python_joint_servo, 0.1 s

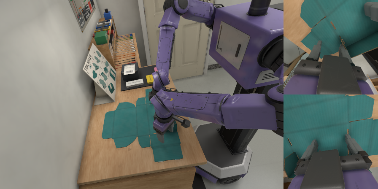R joints 121 -13 36 89 -47 -43 90, 496 28 17, 22 -1 -98, -5 -100 0, 94. L joints 111 46 51 106 -60 -75 24, 484 215 47, 0 0 -100, -76 -65 0, 59. Torso joints 771. Base. Camera 552 578 642, 0 -74 -67, -98 13 -15
right.servo_j([2.103, -0.220, 0.621, 1.555, -0.816, -0.747, 1.563])
right.gripper.move(0.094)
left.servo_j([1.936, 0.798, 0.890, 1.843, -1.050, -1.317, 0.424])
left.gripper.move(0.059)
torso.move(0.771)
base.move(0.000, 0.000, 0.000)

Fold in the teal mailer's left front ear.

right.servo_j([2.069, -0.238, 0.609, 1.530, -0.819, -0.751, 1.556])
left.servo_j([1.965, 0.738, 0.857, 1.859, -1.037, -1.274, 0.666])
torso.move(0.770)
